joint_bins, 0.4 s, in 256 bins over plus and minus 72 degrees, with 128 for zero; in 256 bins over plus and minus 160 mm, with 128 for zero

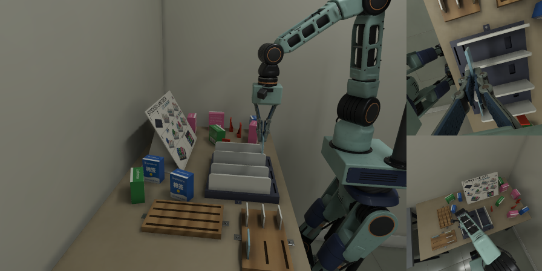R joints -37 2 -21 122 1 56 105, 373 99 212, 0 1 -100, 100 0 0, 4. Torso joints 391. Base. Camera 477 1084 570, 10 -93 -35, -99 -11 2

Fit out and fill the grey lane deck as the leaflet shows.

138 119 120 139 124 125 113 0 128 128 128 128
